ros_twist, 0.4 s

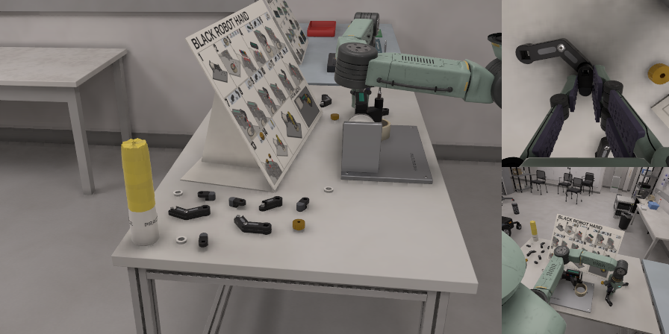R 662 -216 37, 0 0 -100, 61 79 0, 17. Base. Camera 102 1392 609, 47 -77 -43, -86 -51 -2

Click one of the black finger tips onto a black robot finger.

twist: {linear: {x: 0.000, y: 0.001, z: -0.034}, angular: {x: 0.00, y: 0.00, z: 0.00}}
gripper: {position: 0.000}
cmd_vel: {linear: {x: 0.000, y: 0.000}, angular: {z: 0.000}}
